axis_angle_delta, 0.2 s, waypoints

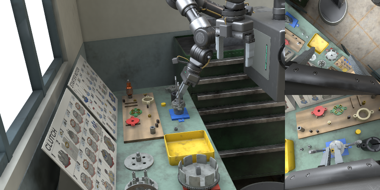R 447 -88 901, 50 0 -87, 0 -100 0, 13. L 319 271 1160, 0 0 -100, -47 88 0, 110. Base. Camera 637 1266 1490, -2 -92 -39, -99 6 -10

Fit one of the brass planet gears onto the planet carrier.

right position: 0.0 0.0 -0.8; gripper: 0.0
left position: 0.0 0.0 0.0
base: 0.0 0.0 0.0
